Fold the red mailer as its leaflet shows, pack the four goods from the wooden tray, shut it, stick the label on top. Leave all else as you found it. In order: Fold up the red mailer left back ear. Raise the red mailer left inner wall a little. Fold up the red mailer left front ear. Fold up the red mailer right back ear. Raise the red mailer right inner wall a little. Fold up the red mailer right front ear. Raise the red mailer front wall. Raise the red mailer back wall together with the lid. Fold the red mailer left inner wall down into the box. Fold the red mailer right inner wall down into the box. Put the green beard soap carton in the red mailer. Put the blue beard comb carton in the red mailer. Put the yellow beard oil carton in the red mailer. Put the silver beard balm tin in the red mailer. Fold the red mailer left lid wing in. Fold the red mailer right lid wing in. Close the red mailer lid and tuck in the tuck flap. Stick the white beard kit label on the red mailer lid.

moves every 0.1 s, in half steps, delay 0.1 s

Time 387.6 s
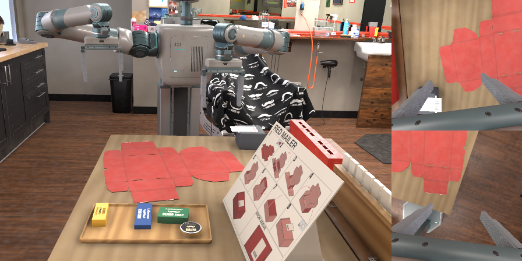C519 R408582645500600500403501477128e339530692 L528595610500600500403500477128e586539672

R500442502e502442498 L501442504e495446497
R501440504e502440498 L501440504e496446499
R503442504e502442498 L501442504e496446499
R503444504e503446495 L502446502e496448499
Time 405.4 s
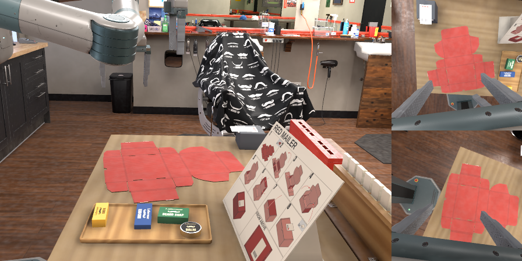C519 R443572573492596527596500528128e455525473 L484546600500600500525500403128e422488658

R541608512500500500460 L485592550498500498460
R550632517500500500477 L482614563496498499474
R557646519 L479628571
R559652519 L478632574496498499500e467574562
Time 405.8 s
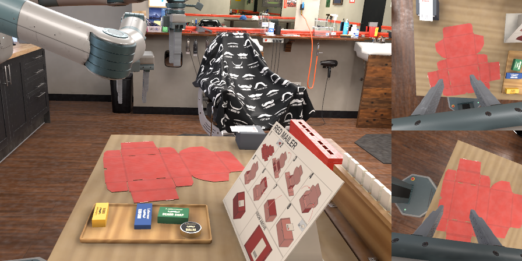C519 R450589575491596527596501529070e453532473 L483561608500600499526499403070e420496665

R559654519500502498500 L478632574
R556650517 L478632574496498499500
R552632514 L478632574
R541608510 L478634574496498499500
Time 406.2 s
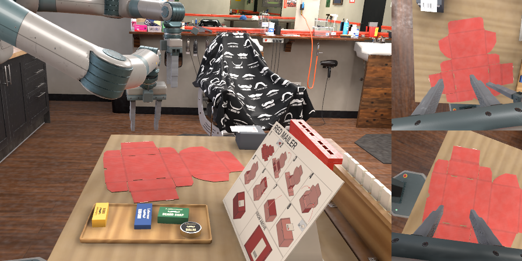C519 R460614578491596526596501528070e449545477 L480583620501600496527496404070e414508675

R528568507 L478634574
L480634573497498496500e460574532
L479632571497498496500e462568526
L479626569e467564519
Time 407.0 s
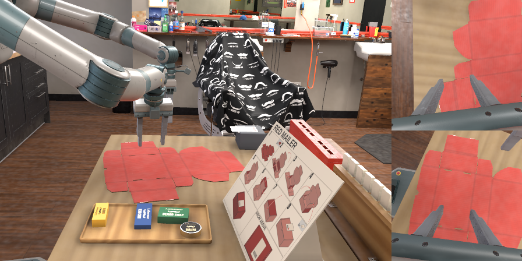C519 R465626580492596527596500528070e447551480 L474623642502600493528493404070e401531686

hold
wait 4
L498496498
R500498498 L497494496
hold
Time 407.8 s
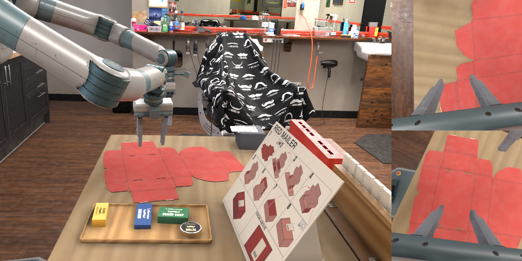C519 R465626580492596527596500528070e447551480 L474625644502600493528493404070e400532686

L498496498
hold
hold
R496524491500500500526 L498520490
R494552479e488518492 L498546478
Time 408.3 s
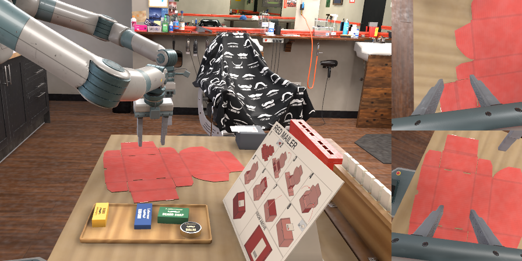C519 R465626579492596527596500528070e447551480 L474625643502600493528493404070e400532686

R491586467500502500500 L497574466500502500500
R494600460500504500500 L500588459
R493598463 L499586462500504500500
R494582469 L499570465
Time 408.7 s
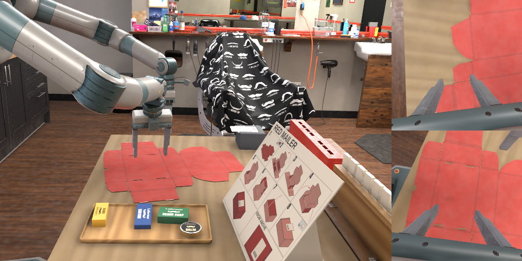C519 R464637575492596527596500527096e444555478 L474635639502600493527493404070e401538682

R494562479 L498544478
R496548491
R497540496
R498536500
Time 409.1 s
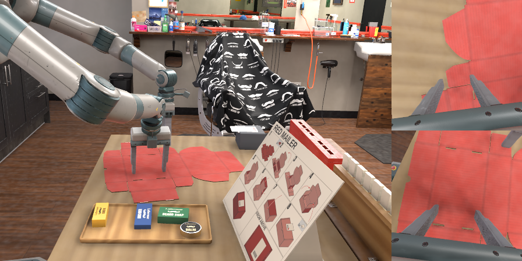C519 R464650571492596526597501526096e440561477 L474645635502600493526492404070e403544676

R496530499
hold
hold
hold
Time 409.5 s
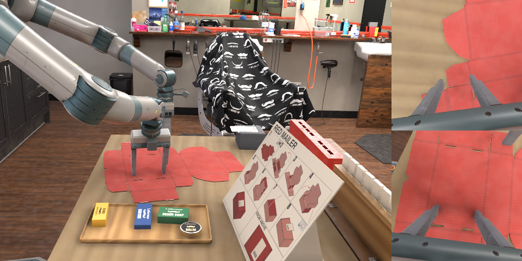C519 R464651571493596527597500526095e440561477 L473644635502600493526492404070e403544676

hold
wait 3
L502500502
hold
L502500502
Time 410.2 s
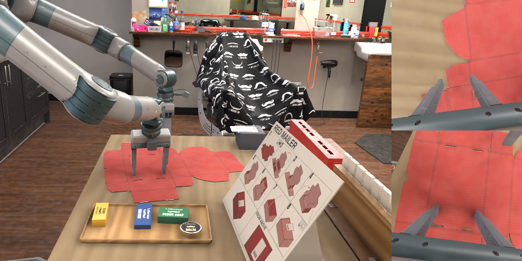C519 R464651571493596527597500526095e440561477 L474645635502600493526492404070e403544676

hold
hold
L502520502
R496530499 L502540500e504514481
L501544496e508520476
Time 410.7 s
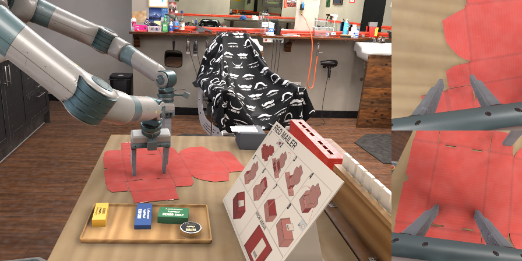C519 R464651571493596527597500526095e440561478 L474646635502600493526492404070e403545675

L502534491
L505518485
L507508482
L505502485
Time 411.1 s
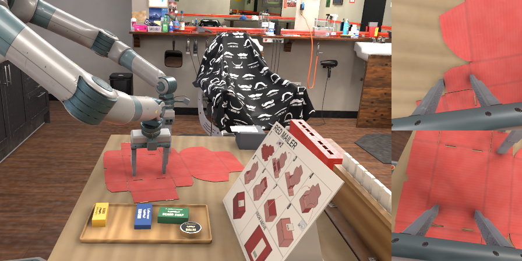C519 R464651571493596527597500526095e440562478 L474651634502600493526493404071e404548672

L504500489
L503494493
L502484491
L504472489
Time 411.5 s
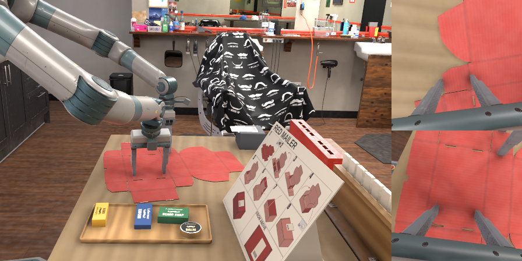C519 R464651571493596526597500526095e440562478 L474651633502600494526493404071e404548671

L505460483
L507450472
L510442459
L517438440
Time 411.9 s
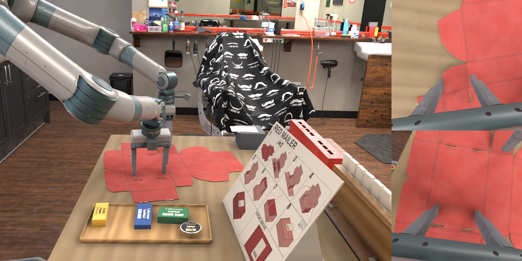C519 R464651571493596526597500526095e440561478 L475645631502600494526494404073e405545672

L521442420e531472471
L524462406
L525488399
L527522399
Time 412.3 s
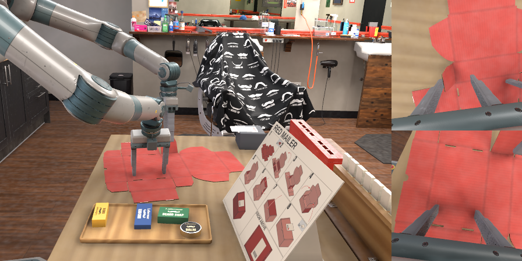C519 R464651571493596526597500526095e440561478 L478634621501600495526495404072e410540669

L525550401
L521572420
L514582446
L508572470
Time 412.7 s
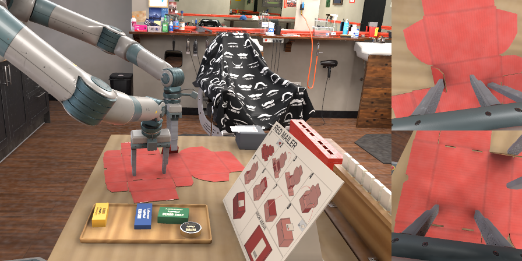C519 R464651571493596527597500526095e440562478 L482640605501600495526495404070e415543655

L504540479
L496494503e500492510
L492448524
L489412549
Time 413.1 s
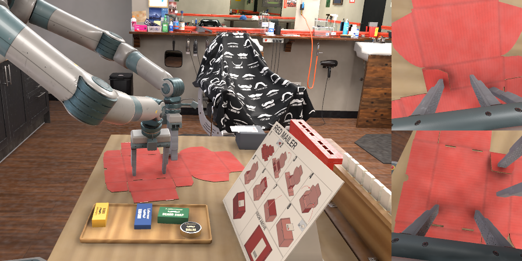C519 R464651571493596527597500526095e440562477 L482646603502600493526493404070e415548650

L478404565
L442426569
L403456568
L379490577e424486623
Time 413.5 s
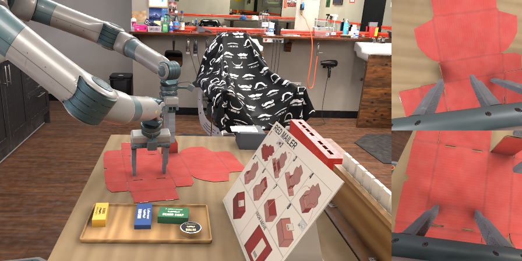C519 R464651571493596527597500526095e440562477 L477632612503600493526492404070e412539664

L375510592e412492621
L385526610e406496612
L394538623e400502603
L405546627e400504591
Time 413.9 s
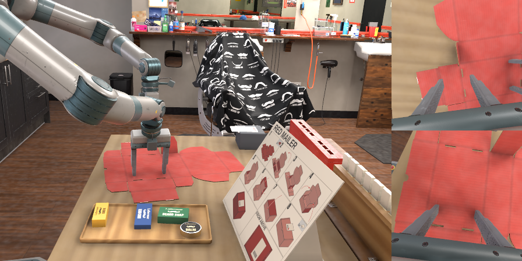C519 R464651571493596527597500526095e440561477 L457633628503600493526492404070e399538685

L412554621e403506578
L431562595e427514551
L454568564
L476552533
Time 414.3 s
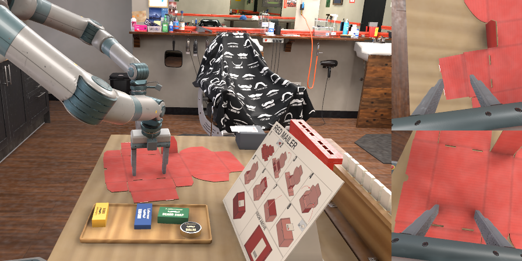C519 R464651571493596526597500526095e440561477 L444642646502600492526492404070e383539699

hold
hold
hold
hold
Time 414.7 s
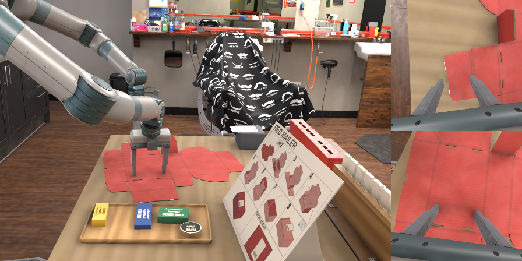C519 R464651571493596527597500526095e440561478 L442647649502600493526492404070e380541700

hold
hold
L502500498
L502502498
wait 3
L502512498
L503524495
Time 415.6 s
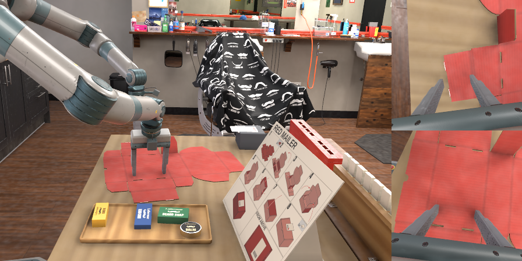C519 R464651571493596527597500526095e440561478 L442647649502600493526492404070e380541699

L502530491
L504524487
L505514485
L506506480
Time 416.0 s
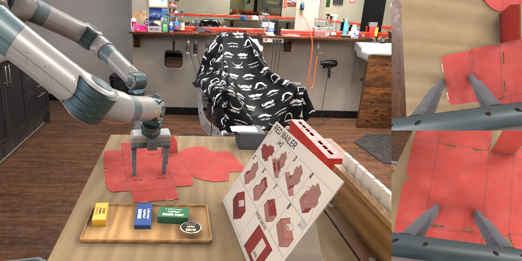C519 R464651571493596526597500526095e440561478 L442651648502600493526492404070e381544698

hold
L504502487
L502494491
L502486491
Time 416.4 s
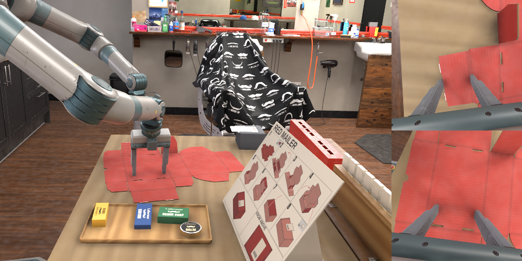C519 R464651571493596526597500526095e440561478 L442651646502600494526493404071e382544696

L504472489
L505460483
L507448474
L509442466e515470503
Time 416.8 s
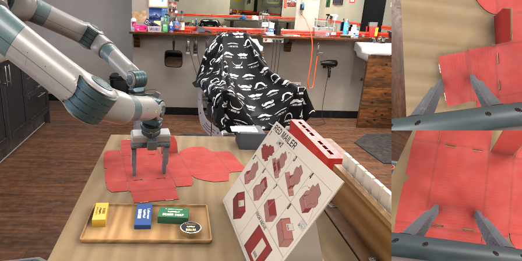C519 R464651571493596526597500526095e440561478 L443647646502600494526494404072e382543697

L511444455
L512450457
L503468485
L494488522
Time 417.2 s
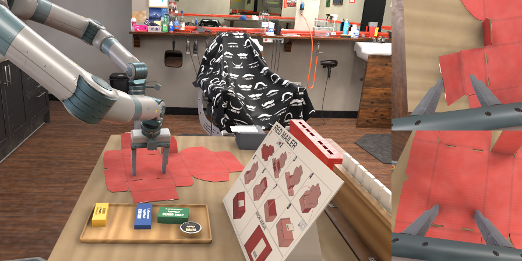C519 R464651571493596526597500526095e440561478 L444638641502600494526494404072e385538697

L487526549
L485556556
L489574539
L497570517
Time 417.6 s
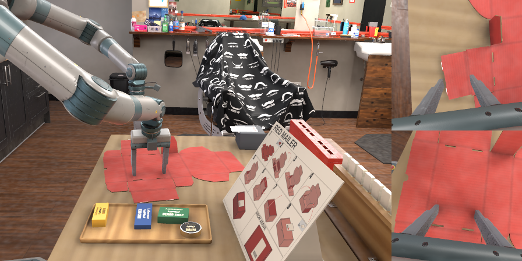C519 R464651571493596527597500526095e440561478 L442643648502600493526492404070e381539700

L505548493
L506524478
L509498472493500497500
L507484472485500495500e495494507
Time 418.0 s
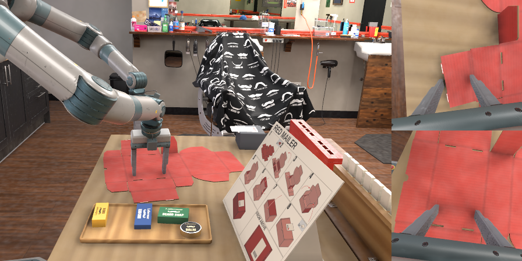C519 R464651571493596527597500526095e440561478 L442650647502600492526492404070e381544698

L507474472472500493500
L508468466461502489500
L512460457455502489500
L514458446451500487500
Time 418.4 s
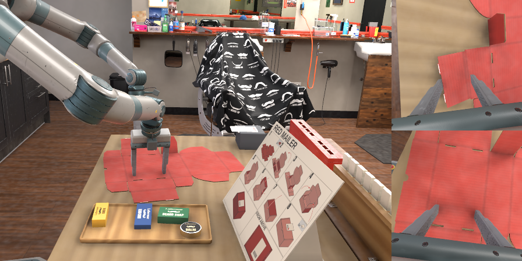C519 R464651571493596526597500526095e440561478 L443646645506598479525478406074e377542700

L518466435453500487500
L518480435461500489500
L513482455476500492500
L508472470489500498500
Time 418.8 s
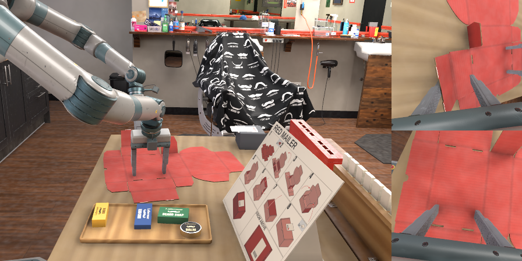C519 R464651571493596526597500526095e440561478 L445641636511590457523455413071e371544703

L506460476502500500500
L507454474511500504500
L508454468517500505500
L509454466522500506500e554466483
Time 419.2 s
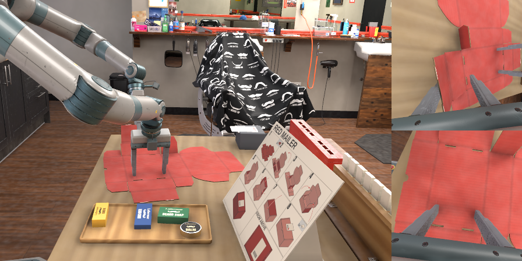C519 R464651571493596526597500526095e440561477 L446635632511590458523456413070e372543703

L511460461526500507500
L512464459528500507500
L514470458528500507500
L509472462526500507500
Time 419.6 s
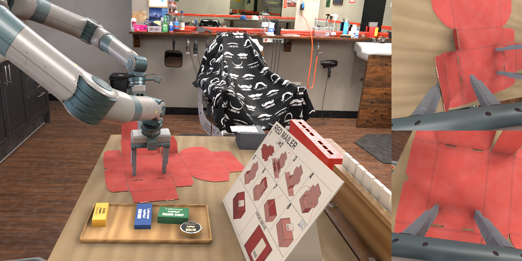C519 R464651571493596526597500526095e440562478 L448628626508595471525470408071e381538700

L487466488530500508500
L457462521534500509500
L421472556528500509500
L396492572517500505500e443474552
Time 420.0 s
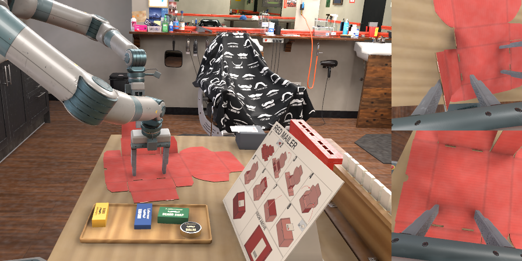C519 R464651571493596527597500526095e440562478 L445623625504599488526487404070e390534695

L375522549
L374544511
L401576464
L439600437
